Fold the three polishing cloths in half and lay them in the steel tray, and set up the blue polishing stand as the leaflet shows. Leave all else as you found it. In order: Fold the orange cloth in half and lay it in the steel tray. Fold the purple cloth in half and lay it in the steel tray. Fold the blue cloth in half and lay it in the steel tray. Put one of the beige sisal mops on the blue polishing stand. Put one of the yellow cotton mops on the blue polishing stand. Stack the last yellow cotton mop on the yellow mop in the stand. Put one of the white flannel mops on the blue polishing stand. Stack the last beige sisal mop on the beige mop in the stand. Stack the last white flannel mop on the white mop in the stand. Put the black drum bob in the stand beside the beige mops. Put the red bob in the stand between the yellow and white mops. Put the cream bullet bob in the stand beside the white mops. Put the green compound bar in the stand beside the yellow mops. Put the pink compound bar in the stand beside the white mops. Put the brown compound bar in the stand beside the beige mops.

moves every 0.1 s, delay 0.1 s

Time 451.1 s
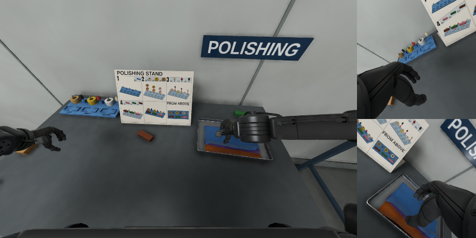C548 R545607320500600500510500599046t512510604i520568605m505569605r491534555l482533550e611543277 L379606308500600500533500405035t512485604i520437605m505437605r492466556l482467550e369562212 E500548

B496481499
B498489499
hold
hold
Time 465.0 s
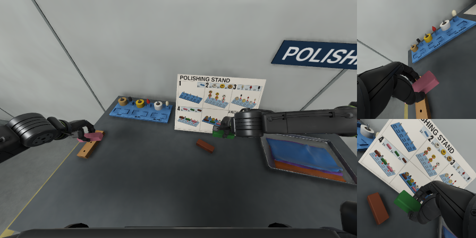C548 R547610325500600500517500599025t512521604i520558605m505558605r492535547l482535542e612543279 L402610319500600500513500401025t512479604i520442605m505441605r491464547l482465542e369557229 E500548

B514564509
B513561508
B512557508
B511552508
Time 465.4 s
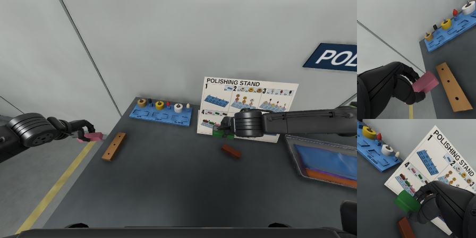C548 R547610325501600500517500599025t513520604i520558605m505558605r492536547l482535542e612543279 L402610319500600500513500401025t512479604i520442605m505441605r491464547l482465542e369557230 E500548

B510548507
B509542505
L502498499 B508536505
B507530504
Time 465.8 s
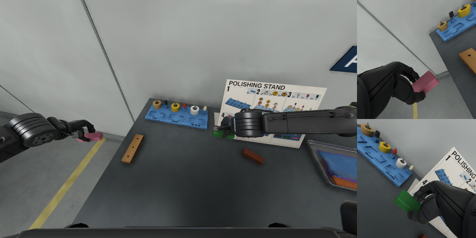C548 R547610325501600500517500599025t513520604i520558605m505558605r492536547l482535542e613543279 L402610319500600500513500401025t512479604i520442605m505441605r491464547l482465542e369557230 E500548

B505524503
B503517502
B502509502
hold
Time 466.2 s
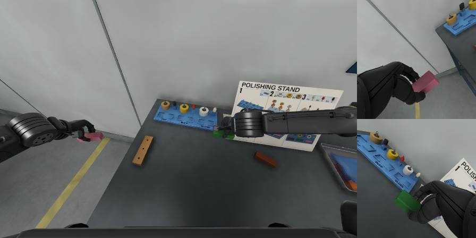C548 R547610325501600500517500599025t513520604i520558605m505558605r492536547l482535542e613543279 L402610319500600500513500401025t512479604i520442605m505441605r491464547l482465542e369557229 E500548

hold
hold
Lt503483495m500509497
hold
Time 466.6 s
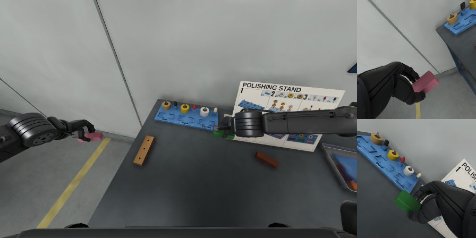C548 R547610325500600500517500599025t513520604i520558605m505558605r492536547l482535542e611543279 L402609319500600500513500401025t512479604i520442605m505441605r491464547l482465542e368557230 E500548

hold
hold
hold
R494500506
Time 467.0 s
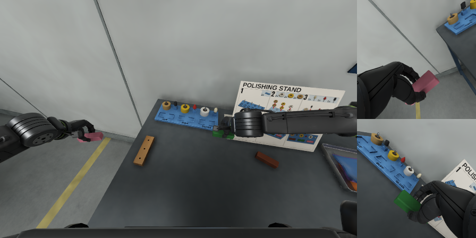C548 R547610325500600500517500599025t513520604i520558605m505558605r492536547l482535542e612543279 L402610319500600500513500401025t514479604i520442605m506442605r491464547l482465542e369557230 E500548

R486501515500501500500
R475502526
R468503533500501500500 Lt500482495
R464503537500501501500
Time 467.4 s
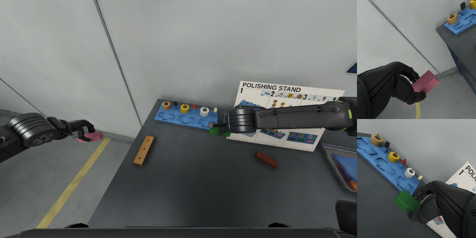C548 R542610330501600500518500598025t513520604i520558605m505558605r492536547l482535542e607542285 L401610319500600500513500401025t514479604i520442605m506442605r491464547l482465542e368557230 E500548

R463503538500502501500e457497535
R463503538e456499532
R463503538
R463503539501502500500
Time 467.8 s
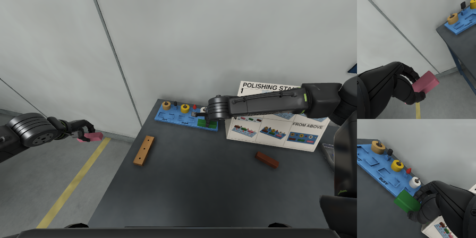C548 R530612343500600498520502598025t513520604i520558605m505558605r492536547l482535542e593541297 L402610319500600500513500401025t512479604i520442605m506442605r491464547l482465542e369557230 E500548

R464504539
R466510539500502501500
R469517537
R476524531e463520514
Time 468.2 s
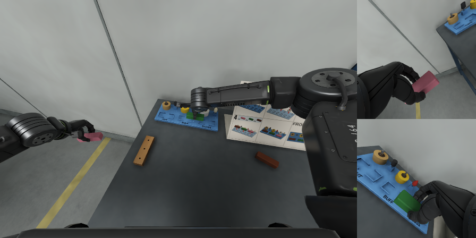C548 R517614357501600498522502598025t513520604i520558605m505558605r492536547l482535542e578544305 L402610319500600500513500401025t512479604i520442605m506442605r491464547l482465542e369557229 E500548

R483528525e469519510
R490526518502500500500
R494521513
R497514507 Lt502482495
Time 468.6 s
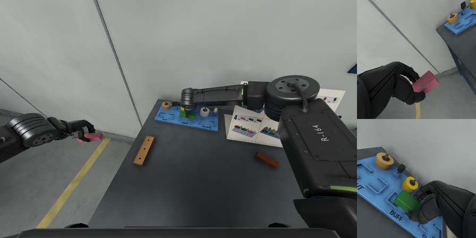C548 R509623366500600497522503598025t513520604i520558605m505558605r492536547l482535542e567551309 L402610319500600500513500401025t512479604i520442605m506442605r491464547l482465542e369557229 E500548

R499508503
R501505501
R502504499t500518495i500491498m499491497
R502504499
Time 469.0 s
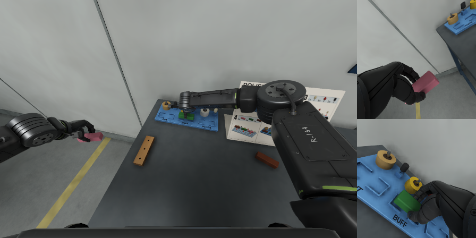C548 R508627369500600498522501598025t513520604i520558605m505558605r492536547l482535542e564554309 L402610319500600500513500401025t513479604i520442605m506442605r491464547l482465542e369557229 E500548

R501503499
R501502499
hold
hold
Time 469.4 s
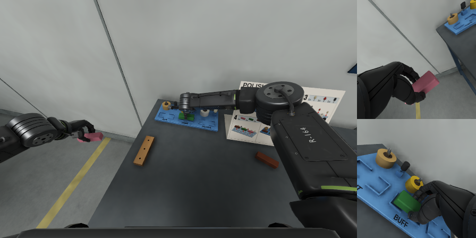C548 R508629369500600499522501598025t512520604i521558605m505558605r492536547l482535542e564555309 L402610319500600500513500401025t513479604i520442605m506442605r491464547l482465542e369557229 E500548

hold
Rt503518495
hold
hold
R502498499
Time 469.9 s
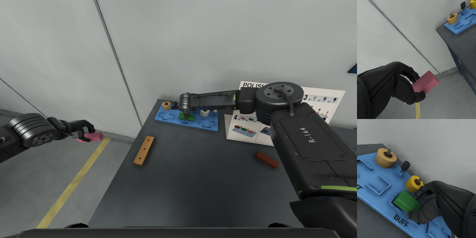C548 R508629369500600499522501598025t512520604i521558605m505558605r492536547l482535542e564555309 L402610319500600500513500401025t513479604i520442605m506442605r491464547l482465542e369557229 E500548

hold
hold
R501499498
hold
hold
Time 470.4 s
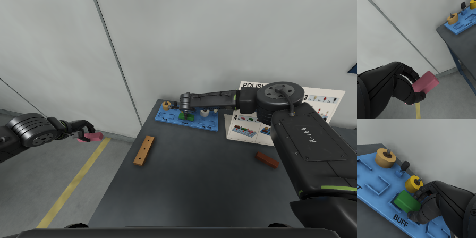C548 R509629369500600499522501598025t513520604i521558605m505558605r492536547l482535542e564555309 L402610319500600500513500401025t513479604i520442605m506442605r491464547l482465542e369557229 E500548

R500499499
R500500499
R500502499 Lt503483495
R500503499
R500503499
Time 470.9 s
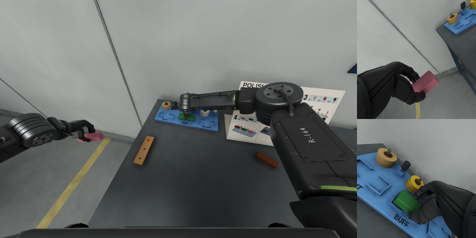C548 R508630369500600499522501598025t513520604i521558605m505558605r492536547l482535542e564555309 L402610319500600500513500401025t513479604i520442605m506442605r491464547l482465542e369557229 E500548

R501503499
R501504499
R501504499
R501504499500501500500
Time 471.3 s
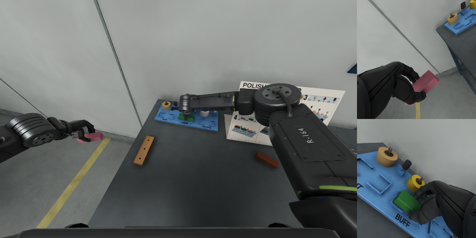C548 R508631369500600499522501598025t513521604i521558605m505558605r492536547l482535542e563556310 L402610319500600500513500401025t514479604i520442605m505442605r491464547l482465542e369557230 E500548

R501504499
R501504499 Lt501482495i499511496
hold
hold
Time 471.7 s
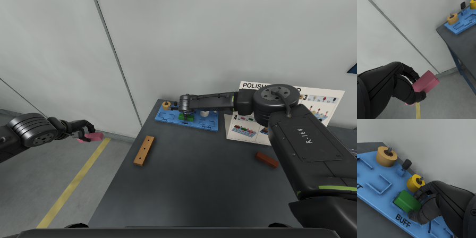C548 R508631369500600499523501597025t512521604i521558605m505558605r492536547l482535542e563557310 L402610319500600500513500401025t514479605i520442605m506442605r491464547l482465542e369557230 E500548

R501500499i498490497
R501498499
R501497499503500500500
R501498499505500499500
